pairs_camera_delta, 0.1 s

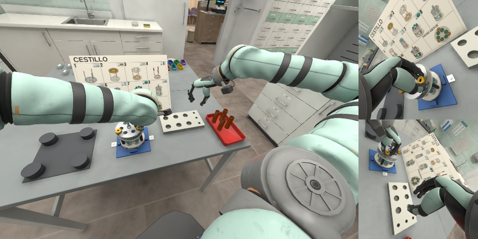R 70 -72 494, -9 69 72, -84 -44 32, 28, tips 13 19 104, 20 60 105, 5 59 105. L -155 29 489, -9 69 72, 60 61 -52, 17, tips 13 -25 105, 20 -54 105, 5 -55 105. Base. Camera 498, 9 -70 -71

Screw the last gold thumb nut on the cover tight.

R: position x=+0 y=+0 z=+0 grip=+1 thumb thumb_x=+0 thumb_y=+0 thumb_z=+0 index index_x=+0 index_y=+0 index_z=+0 middle middle_x=+0 middle_y=+0 middle_z=+0 | L: position x=-1 y=+0 z=+1 rotation rx=-1.1 ry=+7.6 rz=+7.9 grip=-16 thumb thumb_x=+1 thumb_y=-8 thumb_z=-2 index index_x=-1 index_y=+5 index_z=-2 middle middle_x=+0 middle_y=+5 middle_z=-2 | base forward=+0 left=+0 turn_left=+0.0
